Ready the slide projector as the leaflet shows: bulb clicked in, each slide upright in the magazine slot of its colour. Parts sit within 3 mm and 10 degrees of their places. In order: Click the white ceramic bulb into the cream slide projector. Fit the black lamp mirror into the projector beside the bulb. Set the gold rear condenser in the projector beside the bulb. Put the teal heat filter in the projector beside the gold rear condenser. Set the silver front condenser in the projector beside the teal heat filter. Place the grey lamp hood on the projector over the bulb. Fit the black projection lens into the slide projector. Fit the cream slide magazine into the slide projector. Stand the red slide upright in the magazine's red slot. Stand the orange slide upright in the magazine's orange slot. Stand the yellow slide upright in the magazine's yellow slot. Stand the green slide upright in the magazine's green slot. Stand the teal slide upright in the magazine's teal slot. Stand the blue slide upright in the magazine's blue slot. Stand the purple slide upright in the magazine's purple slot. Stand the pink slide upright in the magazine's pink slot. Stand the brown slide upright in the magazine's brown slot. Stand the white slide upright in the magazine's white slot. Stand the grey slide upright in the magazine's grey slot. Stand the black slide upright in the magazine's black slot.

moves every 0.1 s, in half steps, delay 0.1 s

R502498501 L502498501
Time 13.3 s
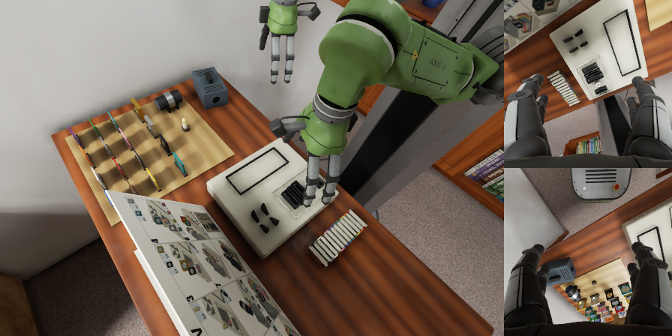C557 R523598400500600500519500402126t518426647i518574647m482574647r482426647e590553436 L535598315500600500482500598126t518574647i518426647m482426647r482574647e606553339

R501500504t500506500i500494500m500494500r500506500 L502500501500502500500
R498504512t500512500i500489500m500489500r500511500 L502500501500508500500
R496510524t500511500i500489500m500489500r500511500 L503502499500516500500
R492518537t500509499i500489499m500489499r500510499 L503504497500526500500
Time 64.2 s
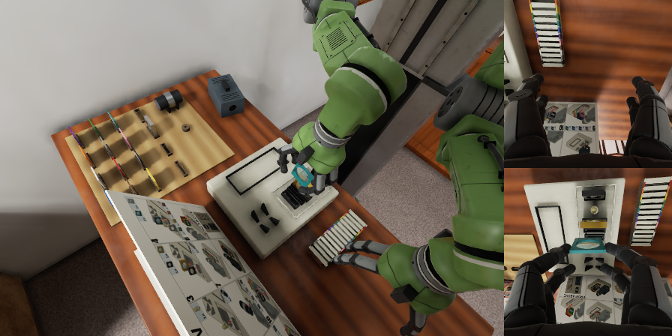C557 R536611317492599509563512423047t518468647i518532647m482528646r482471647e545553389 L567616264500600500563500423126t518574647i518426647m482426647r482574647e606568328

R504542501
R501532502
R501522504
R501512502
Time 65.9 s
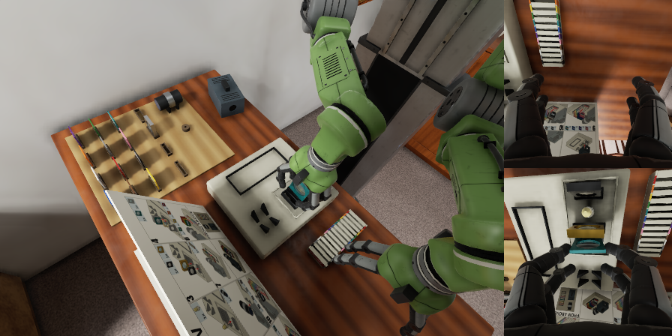C557 R537625316493599509563512423047t518468647i518532647m482528646r482471647e545557387 L567616264500600500563500423126t518574647i518426647m482426647r482574647e606568328

R504504501497500497500
R499508504493500496500
R496510507492500493500
R495508509492500493500
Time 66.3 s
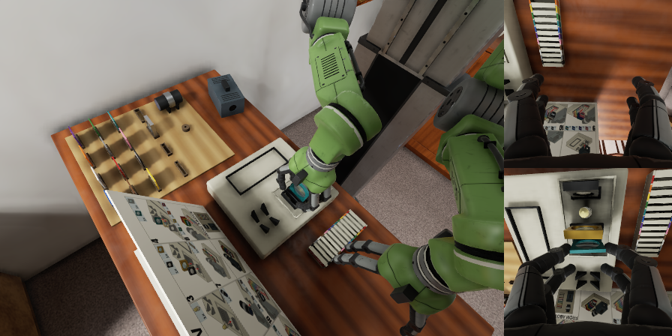C557 R538626316495600506563508423047t518468647i518532647m482528646r482471647e545558388 L567616264500600500563500423126t518574647i518426647m482426647r482574647e606568328

R495506509492500493500
R496506507493500496500
R499506504495500496500
hold
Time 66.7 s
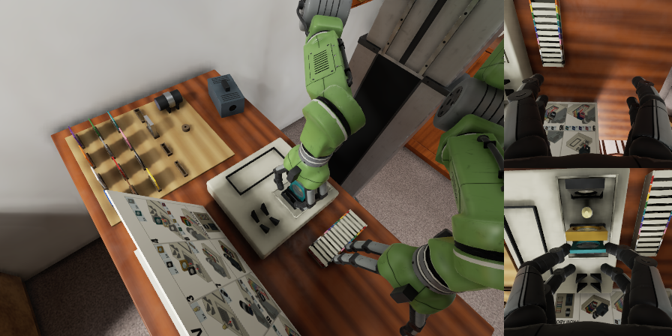C557 R537628317499600501564501423047t518468647i518532647m482528646r482471647e545560393 L567616264500600500563500423126t518574647i518426647m482426647r482574647e606568328

R501500502500500500500
hold
hold
Ri500498500
Rt500501500i500499500
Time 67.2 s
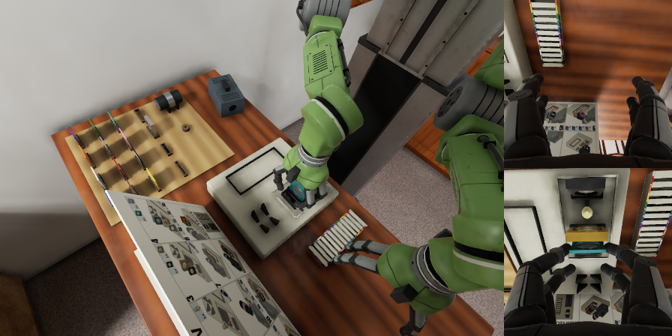C557 R537628317500600501564501423047t518468647i518532647m482528646r482471647e545560393 L566616264500600500563500423126t518574647i518426647m482426647r482574647e606568328

Rt500499500i500501500r500499500
Rt500498500i500501500m500502500r500498500
Rt500498500i500502500m500503500r500497500
Rt500497500i500503500m500504500r500497500
Rt500495500i500506500m500507500r500493500
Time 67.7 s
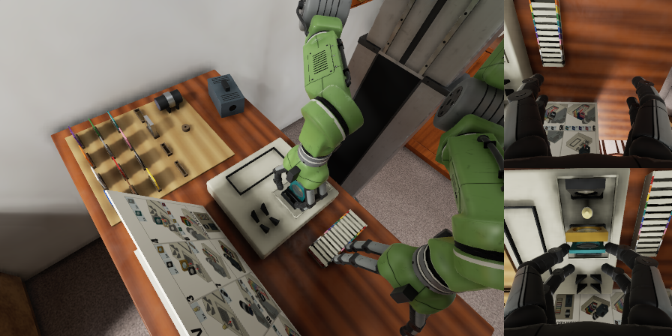C557 R537628317500600501564501423051t518466647i518533647m482530646r482469647e545560393 L567616264500600500563500423126t518574647i518426647m482426647r482574647e606568328

R499498502t500497500i500503500
Ri500502500
hold
hold
R501498502
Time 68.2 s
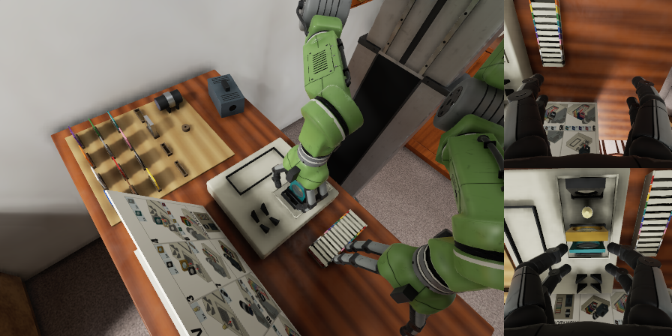C557 R537628317500600501564501423058t518463647i518537647m482536646r482463647e545560393 L567616264500600500563500423126t518574647i518426647m482426647r482574647e606568328

R501496502
R501492502
R499484502
R499468502
R497456503
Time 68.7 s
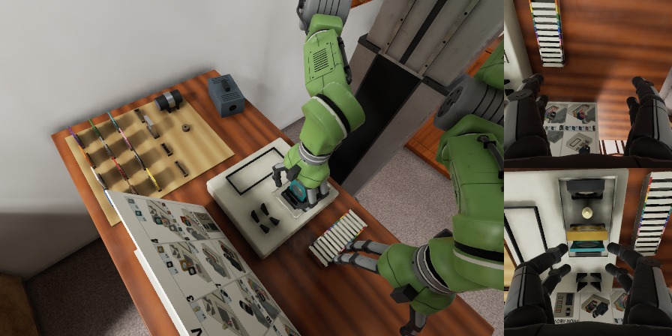C557 R537626317500600501564501423058t518463647i518537647m482536646r482463647e545559393 L567616264500600500563500423126t518574647i518426647m482426647r482574647e606568328

R485456510
R467466519
R447480532e494504519
R427492541e493508523
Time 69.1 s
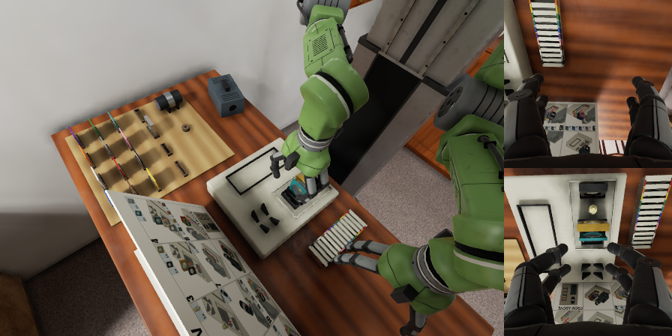C557 R533618319500600500564500423058t518463647i518537647m482536646r482463647e544557395 L567616264500600500563500423126t518574647i518426647m482426647r482574647e606568328

R415500548e493506523
R410502550e494506521 Le500498500
R407504552
R407508554
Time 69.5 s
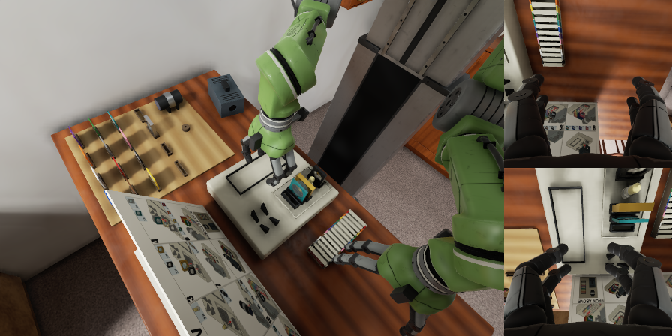C557 R515617328501600500564500423058t518463647i518537647m482536646r482463647e543559400 L566616264500600500563500423126t518574647i518426647m482426647r482574647e606569328

R407508552
R407508552
R405510551499500502500
R405510551
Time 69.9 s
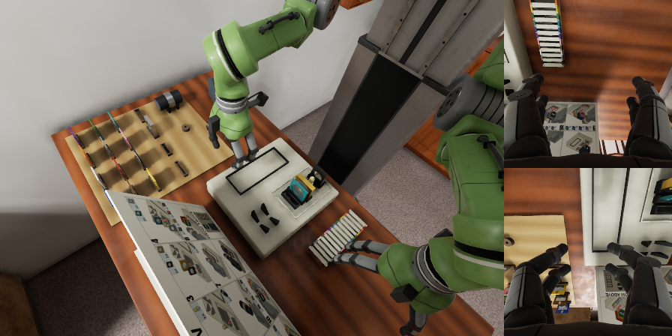C557 R495619339501600500564500423058t518463647i518537647m482536646r482463647e540560401 L567616264500600500563500423126t518574647i518426647m482426647r482574647e606569328

R407510552
R407508552
R405510551
R405510551
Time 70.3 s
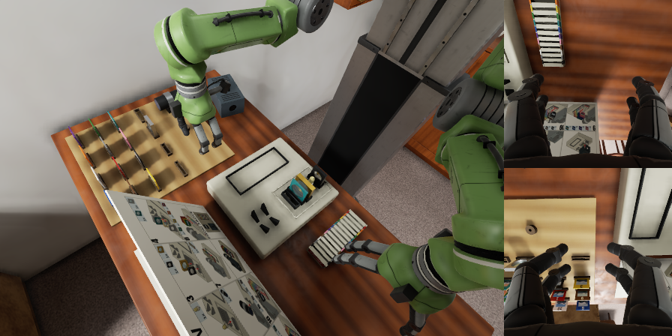C557 R475621350501600500564499423058t518463647i518537647m482536646r482463647e534561399 L566616264500600500563500423126t518574647i518426647m482426647r482574647e606569328

R405510551
R406510549
R408512550
R410514548
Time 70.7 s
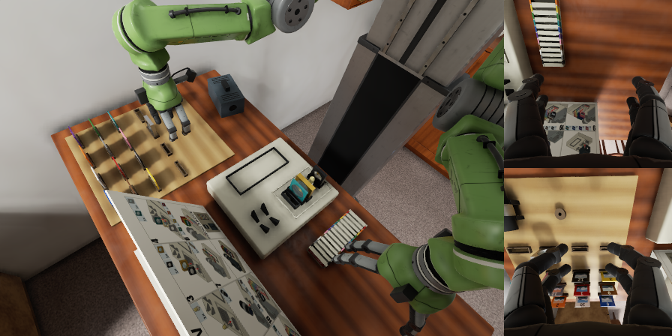C557 R454624361501600500564499423058t518463647i518537647m482536646r482463647e522560397 L566616264500600500563500423126t518574647i518426647m482426647r482574647e606569328

R420514543499502504500
R433512536
R450512527
R465512519
